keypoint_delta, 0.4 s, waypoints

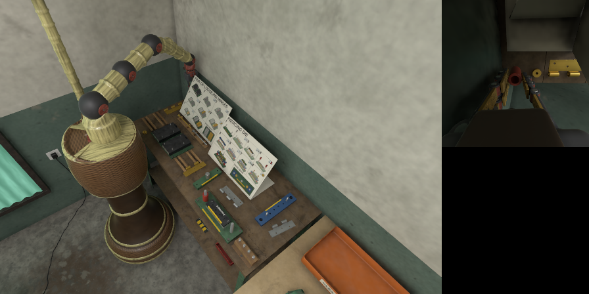R -174 1268 1636, 5 100 5, -78 7 -62, 30. Base. Camera 2173, 2 76 65, 100 -3 0

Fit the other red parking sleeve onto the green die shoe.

R425422412469501487524497516 B500500500
